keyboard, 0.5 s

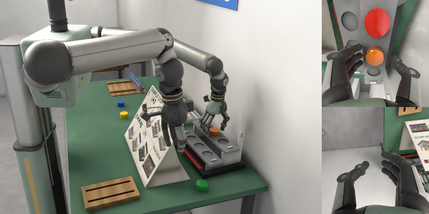R 55 486 771, 13 99 4, -28 0 96, 29, tips 0 -24 145, 23 23 147, 0 22 147, -23 22 147. L 246 667 1185, 0 100 0, 93 0 37, 63, tips 0 41 145, 23 -39 147, 0 -39 147, -23 -39 147. Base. Camera 1617, 0 43 90, 100 -1 0

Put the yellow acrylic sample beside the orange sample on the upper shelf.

L> r29 w1
